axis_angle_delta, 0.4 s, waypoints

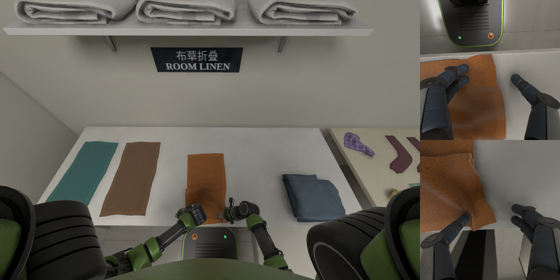R 229 -111 823, 0 0 -100, 2 -100 0, 75, tips 0 -46 146, 12 45 147, -12 45 147. L 224 127 819, 0 -1 -100, 15 99 -1, 74, tips 0 46 145, 12 -45 147, -12 -45 146. Base. Head 0 55. Camera 102 0 1802, 57 0 -82, 0 -100 0

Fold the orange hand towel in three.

right position: 0.1 -3.6 0.0; rotation: -0.98 0.19 -0.01 0.2; middle: 0.0 0.0 0.0
left position: 0.0 0.1 -0.2; rotation: 1.00 -0.06 0.05 0.4; gripper: 7.3; index: 0.0 0.1 0.0; middle: 0.0 0.0 0.1
head: -0.2 0.0
